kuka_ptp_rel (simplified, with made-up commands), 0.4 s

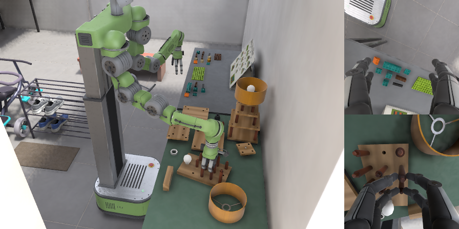R joints 19 18 52 23 142 114 -132, 583 -370 111, 0 0 -100, -26 -96 0, 14, tips 18 -14 146, 18 17 146, -18 10 145, -18 -13 145. L joints 62 -18 68 67 110 159 -20, 264 542 176, 0 0 -100, -37 93 0, 126, tips 18 74 147, 18 -74 147, -18 -74 147, -18 74 147. Torso joints 696. Base. Camera 578 -1464 1228, -14 79 -59, 98 18 1

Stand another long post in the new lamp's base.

R: PTP_REL {A1 -0.04, A2 -0.49, A3 4.53, A4 -0.77, A5 -2.70, A6 4.90, A7 -2.66}
R: GRIP(0.0)
R: SET_index({index_x 0.0, index_y -1.2, index_z 0.6})
